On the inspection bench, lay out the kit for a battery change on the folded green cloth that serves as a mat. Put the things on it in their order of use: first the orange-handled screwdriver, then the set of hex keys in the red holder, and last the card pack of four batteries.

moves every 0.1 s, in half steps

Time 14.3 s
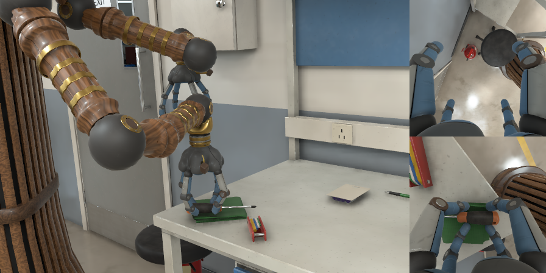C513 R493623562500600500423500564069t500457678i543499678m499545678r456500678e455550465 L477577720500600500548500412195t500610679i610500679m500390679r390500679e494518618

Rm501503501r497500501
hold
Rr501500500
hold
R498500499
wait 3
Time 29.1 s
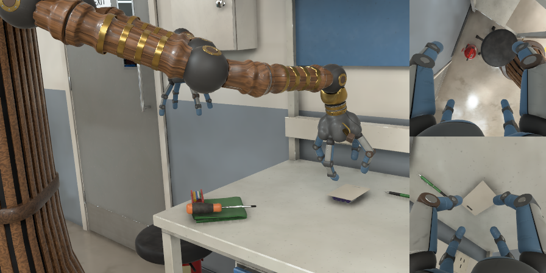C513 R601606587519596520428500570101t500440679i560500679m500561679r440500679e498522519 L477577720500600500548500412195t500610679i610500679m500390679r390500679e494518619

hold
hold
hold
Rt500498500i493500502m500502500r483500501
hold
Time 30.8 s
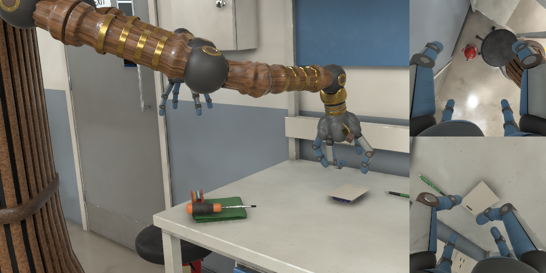C513 R600606587519596520428500570105t500438679i507500657m500562679r401500680e498522519 L477577720500600500548500412195t500610679i610500679m500390679r390500679e494518619

Ri489500489r495500500
Ri490500488r495500499
Ri490500488r494500499
Ri491500488r494500499
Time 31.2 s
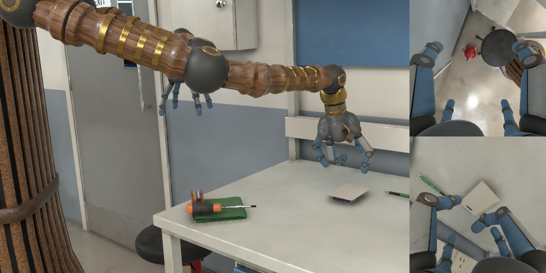C513 R600606587519596520428500570105t500438679i494500643m500562679r395500680e498522519 L477577720500600500548500412195t500610679i610500679m500390679r390500679e494518619

Ri492500487
Ri492500487
R497508498i493500488
R497528498i494500490
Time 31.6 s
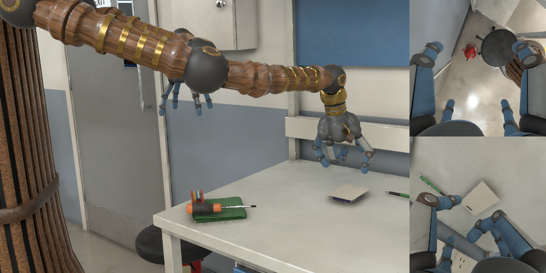C513 R600607587519596520428500570105t500438679i484500628m500562679r390500679e498523519 L477577720500600500548500412195t500610679i610500679m500390679r390500679e494518619

R497550498i494500491
R498564496i494500491
R498564496i494500492
R498554496i495500493
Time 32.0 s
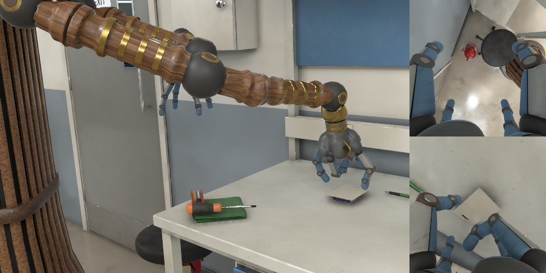C513 R601620586519596520428500569105t500438679i477500618m500562679r390500679e496526526 L477577720500600500548500412195t500610679i610500679m500390679r390500679e494518619

R497538498
R495526497
R495516497i500500499
hold
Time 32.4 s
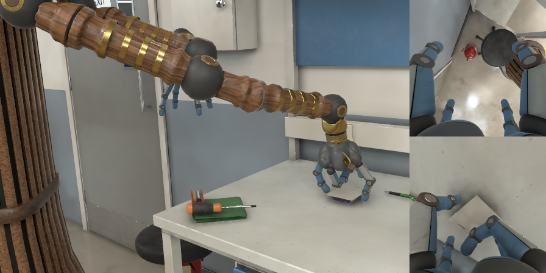C513 R601628586519596520428500570105t500438679i474500613m500562679r390500679e496528531 L477577720500600500548500412195t500610679i610500679m500390679r390500679e494518619

hold
hold
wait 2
R493496500
hold
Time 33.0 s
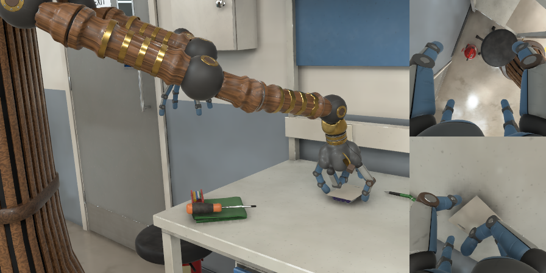C513 R601628586519596520428500570105t500438679i474500613m500562679r390500679e495528531 L477577720500600500548500412195t500610679i610500679m500390679r390500679e494518619

hold
hold
R496498499
R496500502
hold
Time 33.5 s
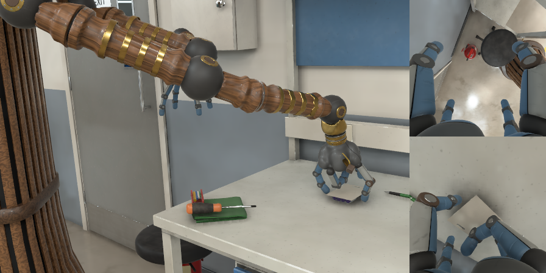C513 R601628587519596520428500570105t500438679i474500613m500562679r390500679e495528532 L477577720500600500548500412195t500610679i610500679m500390679r390500679e494518619

R496498499
hold
hold
Rt500507500m500496500
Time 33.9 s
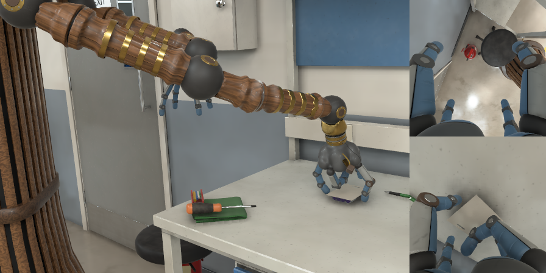C513 R601628587519596520428500570104t500438679i474500613m500562679r390500679e495528533 L477577720500600500548500412195t500610679i610500679m500390679r390500679e494518619

Rm500497501
Rt500507500
Rt500507500m500497501
Rm500497501
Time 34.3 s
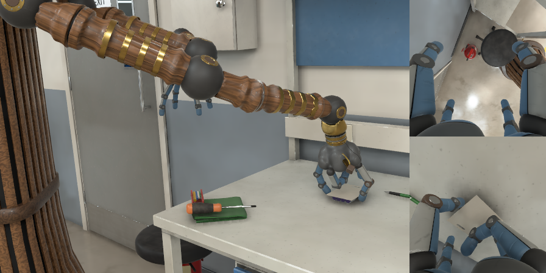C513 R601628587519596520428500570091t500447679i474500613m500559680r390500679e495528533 L477577720500600500548500412195t500610679i610500679m500390679r390500679e494518619

Rt500505500
Rt500505500m500497501
Rt500502500m500497501
Rt500499500m500496500
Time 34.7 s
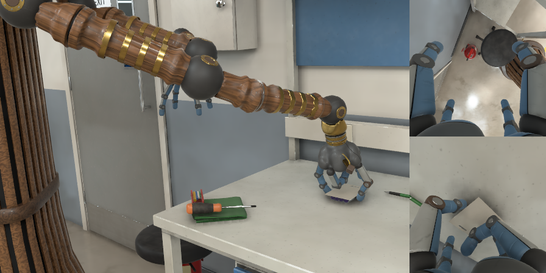C513 R601628587519596520428500570084t500452679i474500613m500555681r390500679e495528533 L477577720500600500548500412195t500610679i610500679m500390679r390500679e494518619

Rt500498500m500496500
Rm500495500
hold
Rm500495500
Rm499495499
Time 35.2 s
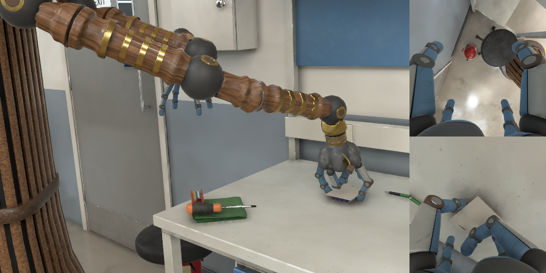C513 R601628587519596520428500570082t500450679i474500613m500552681r390500679e495528533 L477577720500600500548500412195t500610679i610500679m500390679r390500679e494518619

R495486497t500501500
R495472497t500502500
R494454498t500504499
R491440499t500505499e512480472
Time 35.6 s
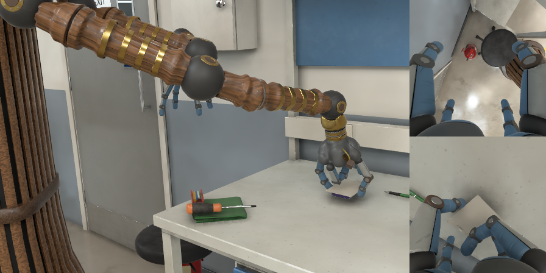C513 R601623587520596519428501570081t500449679i474500613m500550681r390500679e496528528 L477577720500600500548500412195t500610679i610500679m500390679r390500679e494518619

R476426496499490502500t500506498
R458416494499480502500
R432432493499474502500
R413456493499472504500
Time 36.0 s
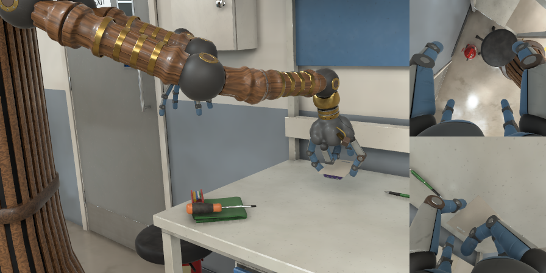C513 R592608586518596520420502561080t500451679i474500613m499551681r390500679e495526511 L477577720500600500548500412195t500610679i610500679m500390679r390500679e494518619

R402478492499472504500e475520433
R395490492499472504500e471522435
R392498493499470504500e467526442
R392500493501470503500e465528448
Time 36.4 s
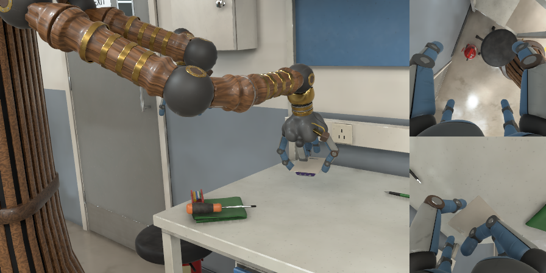C513 R570605584512597523409501542080t500451678i474500613m499552681r390500679e488532494 L477577720500600500548500412195t500610679i610500679m500390679r390500679e494518619

R393500491501472503500e463524451
R392500493499472504500e463522454
R394500494501470503500e466520458
R392502493501470503500e465520459
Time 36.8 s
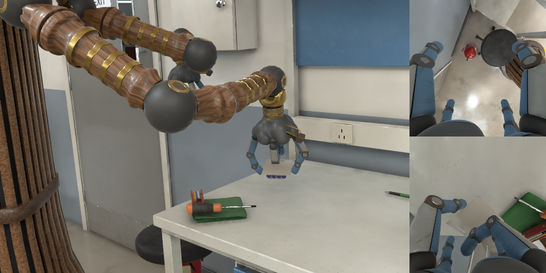C513 R546605582507597525402501522080t500451678i474500613m499552681r390500679e479538481 L477577720500600500548500412195t500610679i610500679m500390679r390500679e494518619

R392502493502472504500e462518463
R394504494502472504500e461516464
R401512494501472503500e465516469
R411522493502474501500e466518475
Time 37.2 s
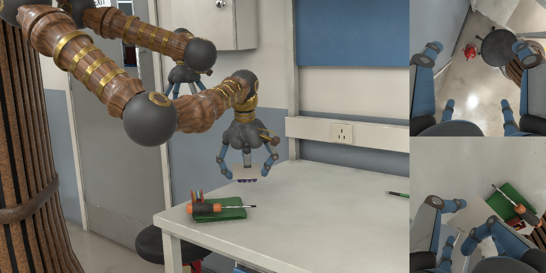C513 R524606581501596526400501502080t500451678i474500613m499552681r390500679e469542472 L477577720500600500548500412195t500610679i610500679m500390679r390500679e494518619

R431526495503482502500e471516483
R453526498501492503500
R474518499
hold
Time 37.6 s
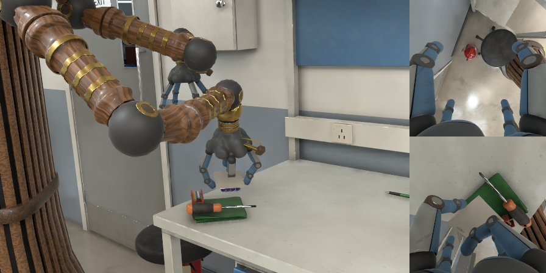C513 R513612580499596527400501493080t500451678i474500613m499552681r390500679e464545469 L477577720500600500548500412195t500610679i610500679m500390679r390500679e494518619

R497500501
hold
hold
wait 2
R500500500
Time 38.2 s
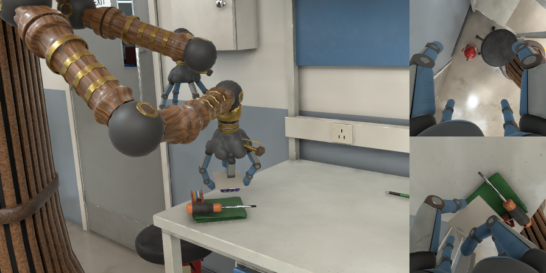C513 R513612580498596527400500493080t500451678i474500613m499552681r390500679e464545469 L477577720500600500548500412195t500610679i610500679m500390679r390500679e494518619

hold
hold
R499518502500498500500
R498536503
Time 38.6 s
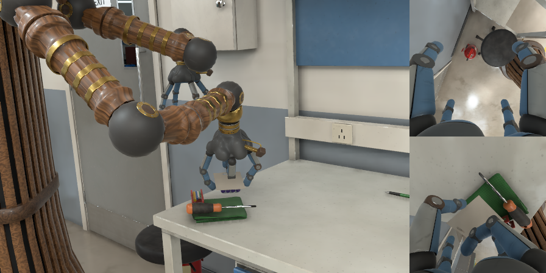C513 R513614580498596527400500493080t500451678i474500613m499552681r390500679e464545470 L477577720500600500548500412195t500610679i610500679m500390679r390500679e494518619

R496540502500498500500
R497536501501498498500
R498530499501498498500
R497520501
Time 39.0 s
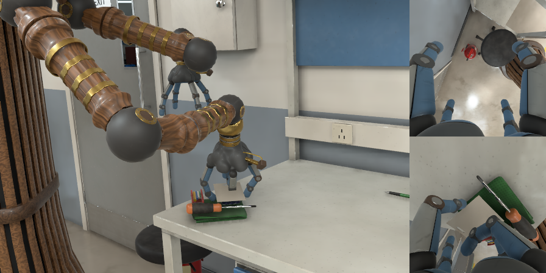C513 R513622580497596528400500491080t500452678i474500613m499552681r390500679e462548471 L477577720500600500548500412195t500610679i610500679m500390679r390500679e494518619

R498510499
hold
Rt500498501
Rt500497501
Rt500492500m500503500
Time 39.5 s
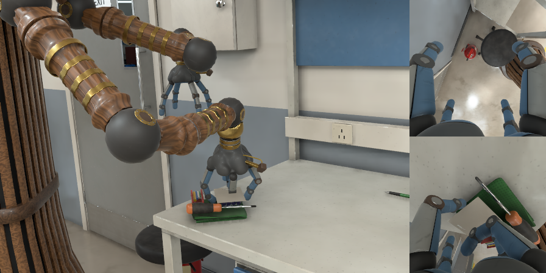C513 R513624580497596527400500491082t500450679i474500613m499551681r390500679e462549471 L477577720500600500548500412195t500610679i610500679m500390679r390500679e494518619

Rt500495499m500505500
Rt500495499
Rm501507501
Rt500499500
Rt500501500m501503501
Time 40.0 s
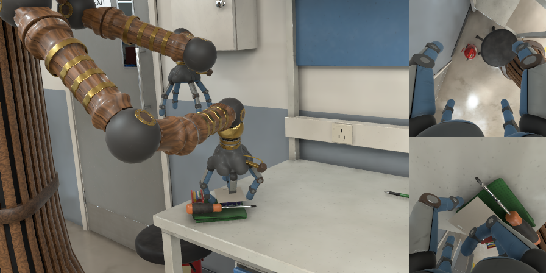C513 R513624580497596527400500491093t500443678i474500613m499556681r390500679e462549471 L477577720500600500548500412195t500610679i610500679m500390679r390500679e494518619

Rm501501501
Rm501499501
Rm501497501
Rm502496500
R499500502m502496499
Rm501496499
hold
Rm500499499
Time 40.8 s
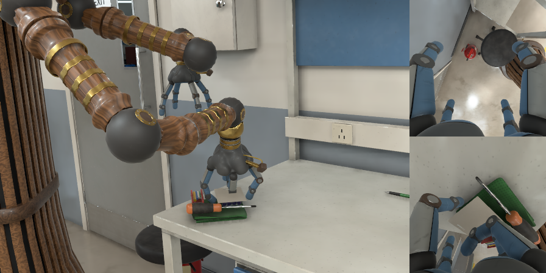C513 R513624580497596527400500491088t500444678i474500613m500552681r390500679e462549471 L477577720500600500548500412195t500610679i610500679m500390679r390500679e494518619

Rm499501499
R497490501t500500501i533500546m500504498r506500500
R497474501i582500566r511500500
R498454499r511500500
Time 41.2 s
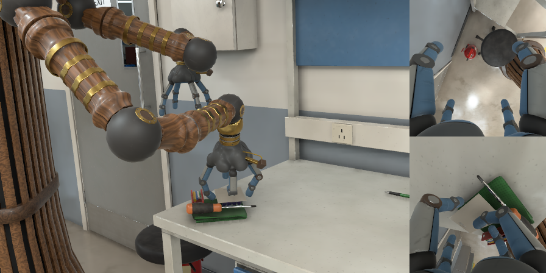C513 R513620580498596527400500491091t500444679i518500667m499555679r399500679e462548471 L477577720500600500548500412195t500610679i610500679m500390679r390500679e494518619

R498436496r511500500
R495422489r511500500
R489414476r511500500
R485416461r511500500
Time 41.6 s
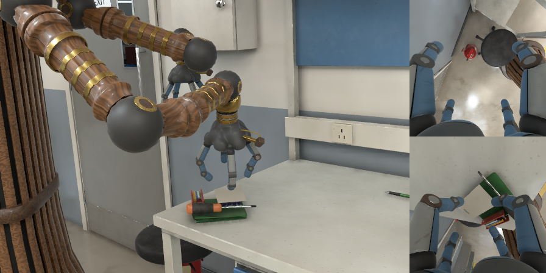C513 R512602576498596528400501491092t500444679i556500679m500556679r412500679e464542466 L477577720500600500548500412195t500610679i610500679m500390679r390500679e494518619

R483424446r511500500
R480436436r511500500
R479448431r511500500
R478460435r511500500
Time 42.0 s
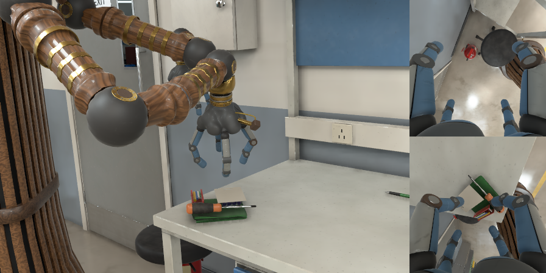C513 R508589562499596528400501491092t500444679i556500679m500556679r425500679e458536455 L477577720500600500548500412195t500610679i610500679m500390679r390500679e494518619

R482472447r512500500
R488482468r512500500
R494492487r512500500
Rt500501499i498500499m500498499r501500499
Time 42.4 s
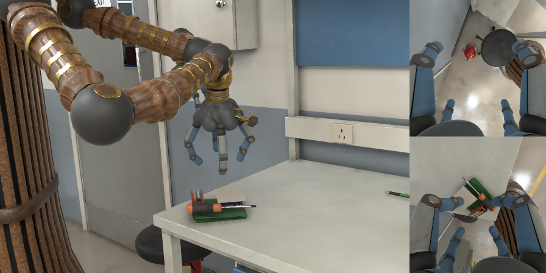C513 R506586556498596528400500491092t500444679i556500679m500556679r439500679e453533449 L477577719500600500548500412195t500610679i610500679m500390679r390500679e494518619

Rt500500499i501500500m501500500r507500500
Rt500499500i501500500r505500500
hold
Rm500501500
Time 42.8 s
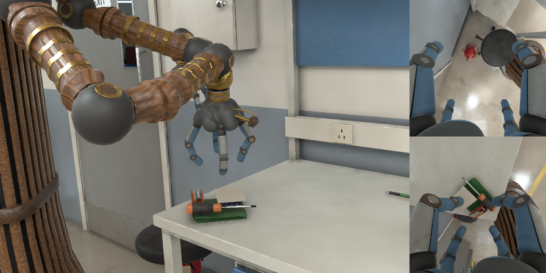C513 R506586556498596528400500491093t500443679i556500679m500556679r443500679e453533449 L477577720500600500548500412195t500610679i610500679m500390679r390500679e494518619

hold
hold
hold
hold
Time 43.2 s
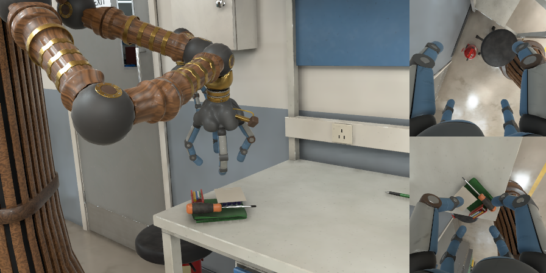C513 R506586556498596528400500491093t500443679i556500679m500556679r444500679e453533449 L477577720500600500548500412195t500610679i610500679m500390679r390500679e494518619

hold
hold
hold
hold
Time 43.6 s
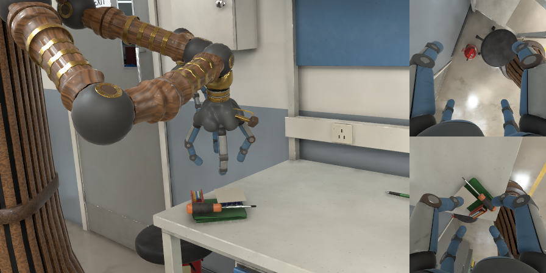C513 R506586556498596528400500491093t500443679i556500679m500556679r444500679e453533449 L477577720500600500548500412195t500610679i610500679m500390679r390500679e494518619

done
